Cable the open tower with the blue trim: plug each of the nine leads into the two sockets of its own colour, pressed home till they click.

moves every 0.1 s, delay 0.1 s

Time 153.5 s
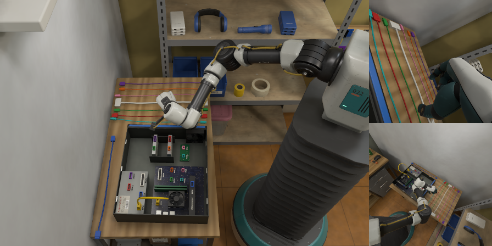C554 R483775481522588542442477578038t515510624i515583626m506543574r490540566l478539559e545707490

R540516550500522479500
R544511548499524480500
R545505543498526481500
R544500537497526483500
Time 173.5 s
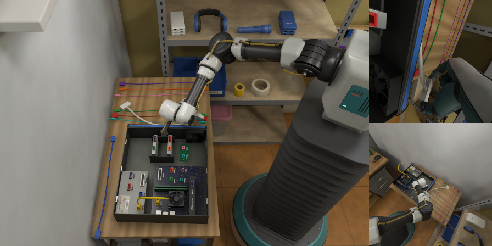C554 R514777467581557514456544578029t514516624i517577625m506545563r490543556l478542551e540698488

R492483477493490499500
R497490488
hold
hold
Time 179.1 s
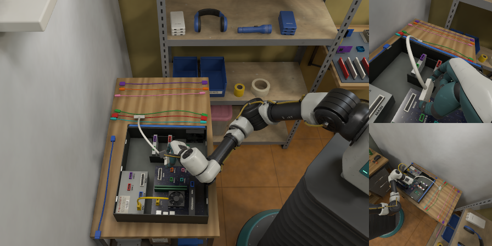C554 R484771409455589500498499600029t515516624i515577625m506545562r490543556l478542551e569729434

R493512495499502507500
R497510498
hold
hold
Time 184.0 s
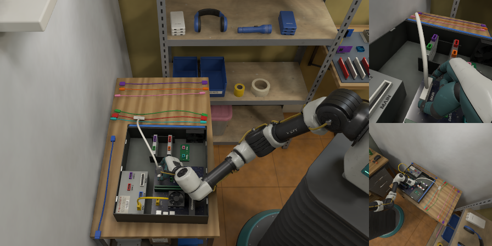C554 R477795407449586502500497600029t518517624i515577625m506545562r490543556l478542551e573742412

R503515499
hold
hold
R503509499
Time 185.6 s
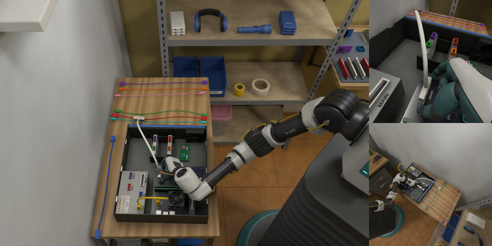C554 R477796407452587502501498600041t516509624i515585625m506544570r490541561l478540556e573742413

R501491500r500500502l500500502
R500485499m500500502r500500502
R502483498r500500502
R510484495r500500502l501500501
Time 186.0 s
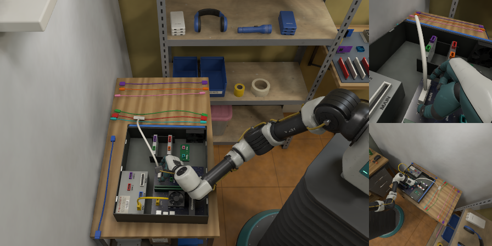C554 R477792407451587502501498600040t515509624i515585625m506544574r490541564l478540558e573741414

R520488492
R526490490
R526491490r500500501l500499501
R526491489
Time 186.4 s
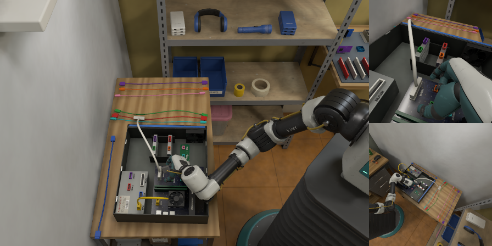C554 R485788404451587502501498600040t515509624i515584625m506544574r490541565l479540559e576742418

R524492490
R515494493
hold
hold
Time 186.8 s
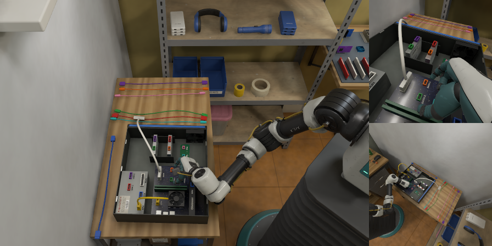C554 R493785401451587502501498600040t515509624i515584625m506544574r490540566l478539560e582743420

hold
hold
hold
R500499499
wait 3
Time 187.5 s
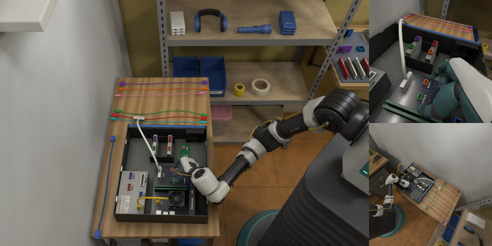C554 R493785401452587502501498600040t515509624i515584625m506544574r490540566l478539560e582743419

R509496497501498499500t500499500
R517492495503496497500
R516487499506490494500
R507483505509484491500
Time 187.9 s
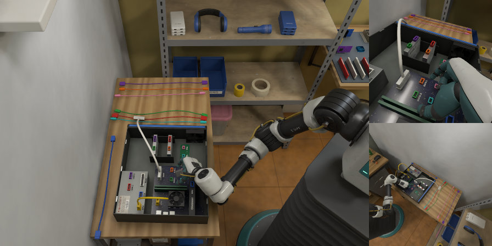C554 R497784400454589503497495600040t515509624i515584625m506544574r490540566l478539560e584744420

R500482509512480488500
R498481510513478487500
R497481509514477487500
R499481507514478487500
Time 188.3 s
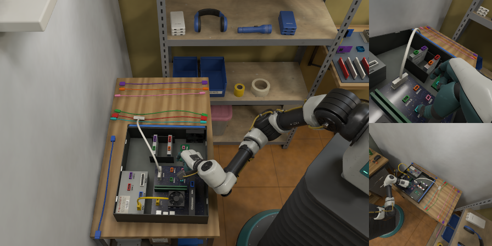C554 R498777404468594507466482592040t515509624i515584625m506544574r490540566l478539560e582739429

R500482504513480487500
R501484503512482489500
R501488502510485491500
R501491501507490494500
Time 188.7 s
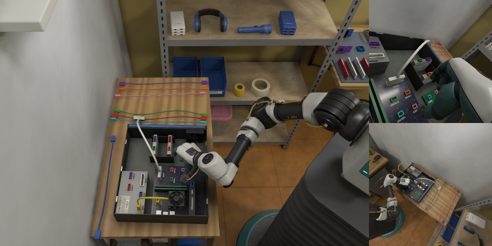C554 R498771407481597517439474575040t515509624i515584625m506544574r490540566l478539560e578732438

R500494500504494497500
hold
hold
hold
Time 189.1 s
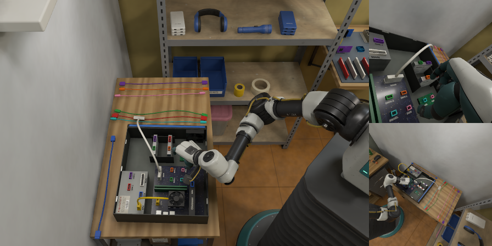C554 R498769407483596521432473569040t515509624i515584625m506544574r490540566l478539560e577729440

B500499500
B498497501
B496494503
B493491504
B491488505
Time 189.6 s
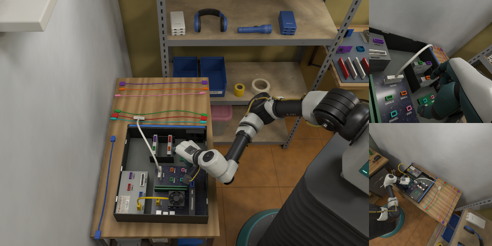C554 R498769408483596521432473569040t515509624i515584625m506544574r490540566l478539560e577729441

R501499500 B489485506
B487482508
B485479509
B484477510
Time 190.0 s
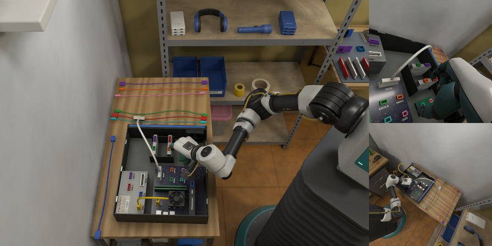C554 R495769413483596520431473567040t515509624i515584625m506544574r490540566l478539560e574729447

B482475510
B480472511
B479469513
B478468514
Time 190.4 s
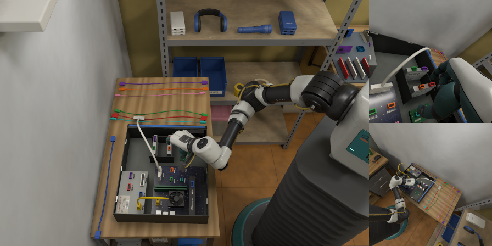C554 R491769421482596520429473565040t515509624i515584625m506544574r490540566l478539560e569729458

B477467514
B475466514
B475464515
B474463516
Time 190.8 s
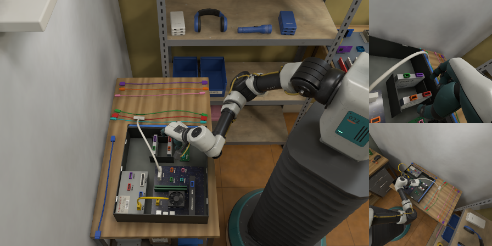C554 R486769431481596519427473562040t515509624i515584625m506544574r490540566l478539560e562729471

B474463516
B474463515
B474462515
B474463515
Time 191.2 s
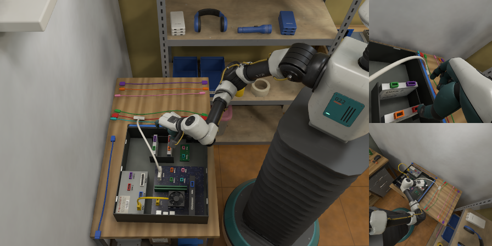C554 R479769442480596518424473559040t515509624i515584625m506544574r490540566l478539560e553729486

B474464516
B475465515
B476466514
B477466514
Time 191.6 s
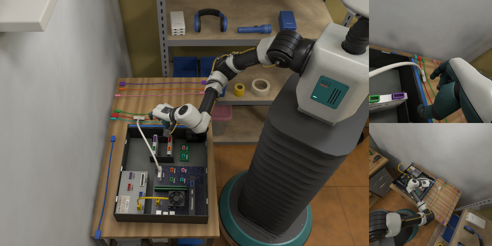C554 R472769453480596517421474556040t515509624i515584625m506544574r490540566l478539560e544729499

B478468514
B479470513
B481473511
B482475510
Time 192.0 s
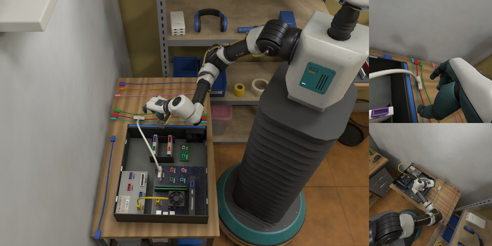C554 R465769462479596516419474552040t515509624i515584625m506544574r490540566l478539560e535729511

B484477510
B486480509
B488483507
B489486506
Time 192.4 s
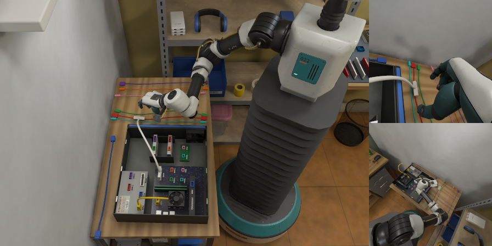C554 R460769469478596516418473550040t515509624i515584625m506544574r490540566l478539560e529729520

B492489505
B494491504
B496495502
hold
